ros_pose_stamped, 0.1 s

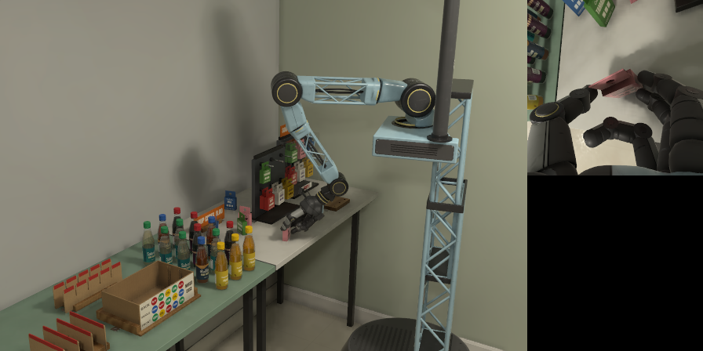R 519 121 856, 66 21 -72, -25 -85 -47, 62, tips 0 -40 176, 30 42 178, 0 45 178, -30 -26 119. Base. Camera -191 2467 1901, 32 -90 -31, -94 -33 0
pose: {position: {x: 0.5190, y: 0.1214, z: 0.8559}, orientation: {x: -0.905, y: 0.204, z: -0.322, w: 0.187}}
gripper: {position: 0.0617}
thumb: {thumb_x: 0.0000, thumb_y: -0.0405, thumb_z: 0.1760}
index: {index_x: 0.0303, index_y: 0.0424, index_z: 0.1780}
middle: {middle_x: 0.0000, middle_y: 0.0446, middle_z: 0.1782}
ring: {ring_x: -0.0303, ring_y: -0.0255, ring_z: 0.1194}
base: {forward: 0.0000, left: 0.0000, turn_left: 0.000}

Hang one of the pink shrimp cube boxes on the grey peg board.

pose: {position: {x: 0.5184, y: 0.1213, z: 0.8454}, orientation: {x: -0.905, y: 0.204, z: -0.322, w: 0.187}}
gripper: {position: 0.0619}
thumb: {thumb_x: 0.0000, thumb_y: -0.0407, thumb_z: 0.1760}
index: {index_x: 0.0303, index_y: 0.0424, index_z: 0.1779}
middle: {middle_x: 0.0000, middle_y: 0.0442, middle_z: 0.1784}
ring: {ring_x: -0.0303, ring_y: -0.0256, ring_z: 0.1192}
base: {forward: -0.0001, left: 0.0000, turn_left: 0.000}
